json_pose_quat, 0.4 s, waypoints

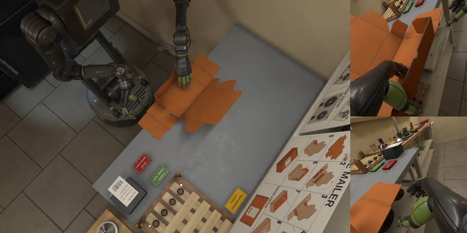R 417 -160 795, 82 4 -57, 5 -100 -1, 62, tips 15 8 124, 21 86 125, 4 85 125, -12 86 122, -27 88 109. L 473 124 819, -3 3 -100, -73 68 4, 92, tips 16 4 124, 21 -103 125, 4 -104 125, -13 -103 122, -28 -102 103. Base. Camera 802 -403 1982, -17 27 -95, 80 60 3
{"right": {"position": [0.417, -0.160, 0.795], "rotation": [0.014, -0.886, -0.019, -0.463], "gripper": 0.062, "thumb": [0.015, 0.008, 0.124], "index": [0.021, 0.086, 0.125], "middle": [0.004, 0.085, 0.125], "ring": [-0.012, 0.086, 0.122], "little": [-0.027, 0.088, 0.109]}, "left": {"position": [0.473, 0.124, 0.819], "rotation": [0.006, 0.400, -0.916, -0.018], "gripper": 0.092, "thumb": [0.016, 0.004, 0.124], "index": [0.021, -0.103, 0.125], "middle": [0.004, -0.104, 0.125], "ring": [-0.013, -0.103, 0.122], "little": [-0.028, -0.102, 0.103]}, "base": [0.000, 0.000, 0.000]}

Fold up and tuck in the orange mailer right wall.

{"right": {"position": [0.419, -0.160, 0.779], "rotation": [-0.003, -0.880, 0.044, -0.472], "thumb": [0.015, 0.009, 0.124], "middle": [0.004, 0.086, 0.125]}, "left": {"position": [0.469, 0.127, 0.807], "rotation": [0.021, 0.400, -0.916, -0.040], "gripper": 0.093, "thumb": [0.015, 0.004, 0.124], "middle": [0.005, -0.103, 0.127], "ring": [-0.013, -0.104, 0.122]}}
